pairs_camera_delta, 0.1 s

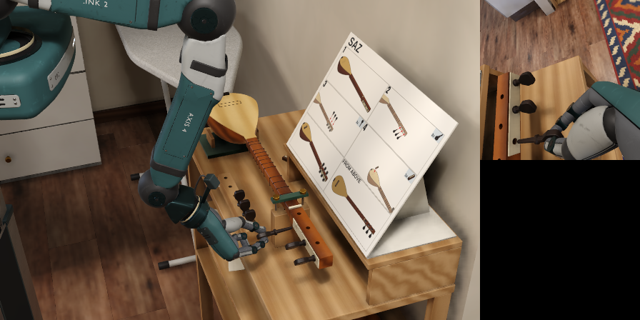R 41 150 1338, 80 -4 60, 16 98 -15, 0, tips 16 38 124, 17 57 125, 6 45 62. Base. Camera 1770, -3 -83 -56

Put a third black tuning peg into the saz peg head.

position x=+1 y=+1 z=+0 rotation rx=+0.1 ry=+0.1 rz=+0.1 thumb thumb_x=+1 thumb_y=+14 thumb_z=-5 index index_x=+2 index_y=-14 index_z=-6 middle middle_x=+0 middle_y=+0 middle_z=+0
